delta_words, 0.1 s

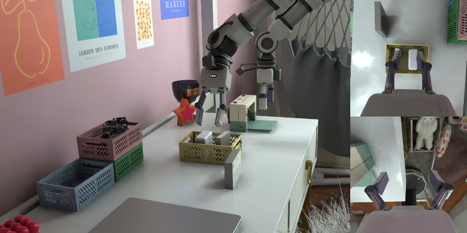R 299 358 1372, 0 100 0, 41 0 91, 96. L 69 287 987, -23 81 -53, -92 -1 39, 41. Camera 1151, -1 27 96, 100 5 0

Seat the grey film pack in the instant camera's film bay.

R left 1 tipaway 0 L right 6 up 4 near 30 tipaway 10 ccw 1 tipright 5
